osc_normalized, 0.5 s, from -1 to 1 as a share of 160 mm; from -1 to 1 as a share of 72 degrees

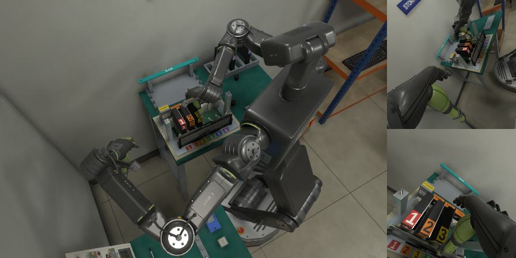R 382 56 147, 0 2 -100, 93 -38 -1, 96, tips 15 -18 119, 21 112 120, 4 112 121, -12 113 119, -28 110 98. L 346 448 271, -1 -1 -100, -49 87 -1, 96, tips 15 12 123, 21 -106 124, 4 -106 125, -13 -107 122, -28 -104 102. Base. Camera -106 602 1136, 36 -39 -85, -76 -65 -2

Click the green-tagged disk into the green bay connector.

[0.226, -0.640, 0.183, 0.000, 0.000, 0.000, -1.00, 0.000, 0.000, 0.000, 0.000, 0.000, 0.000, 0.000, 0.000, 0.000, 0.000, 0.000, 0.000, 0.000, 0.000, 0.000, -0.001, -0.003, 0.001, 0.000, 0.000, 0.000, -1.00, 0.000, 0.000, 0.000, 0.000, 0.000, 0.000, 0.000, 0.000, 0.000, 0.000, 0.000, 0.000, 0.000, 0.000, 0.000, 0.000, 0.000, 0.000]
